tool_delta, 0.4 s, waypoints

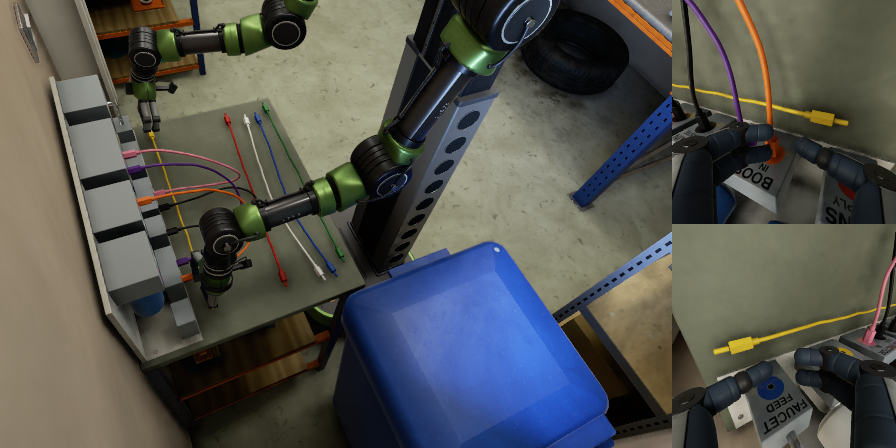R -380 1027 903, 6 85 -53, 47 -49 -74, 20, tips 0 -19 130, 12 18 131, -12 18 130. L -174 1029 466, -37 89 28, 30 40 -87, 20, tips 0 19 129, 12 -18 130, -12 -18 130. Base. Camera 1084, 12 84 53, 99 -14 0

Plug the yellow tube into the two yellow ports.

R502479536499502498502t500499500i500501500m500501500 L503517539501490508502t500501500i500499500m500499500 B500500500
